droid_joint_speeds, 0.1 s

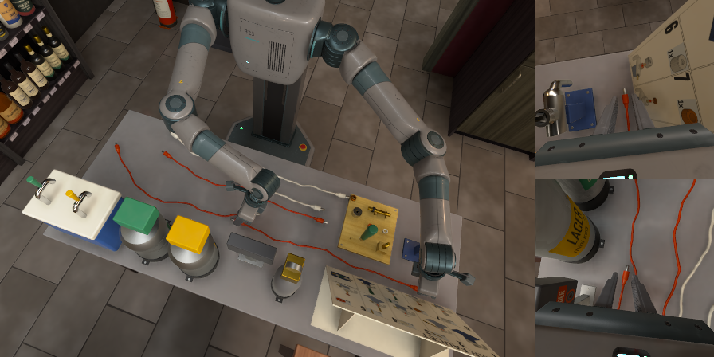R joints 86 -8 -93 66 -105 99 -17, 653 99 55, 14 -27 -95, -99 -2 -13, 32. L joints 72 56 -63 53 -124 89 -97, 669 733 53, 4 32 -95, 100 -2 3, 32. Torso joints 641. Base. Camera 971 268 1081, -43 -11 -90, -33 94 4

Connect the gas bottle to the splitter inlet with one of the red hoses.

[-0.10, 0.06, -0.02, -0.02, -0.02, -0.16, -0.23, 0.81, -0.11, -0.03, -0.01, -0.02, 0.01, -0.11, 0.05, 0.81, 0.001, 0.000, 0.000, 0.00]
